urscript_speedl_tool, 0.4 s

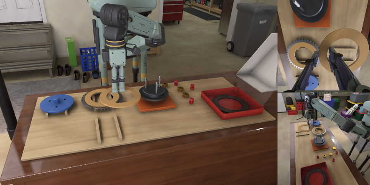R -75 391 733, 0 100 -1, 24 -1 -97, 30. Base. Camera 520, 0 50 87, 100 -1 0

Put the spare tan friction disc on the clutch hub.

speedl(in_tool([0.192, -0.126, -0.041, 0.00, 0.00, 0.00]), a=5)
rq_move(213)
set_base([0.000, 0.000, 0.000])
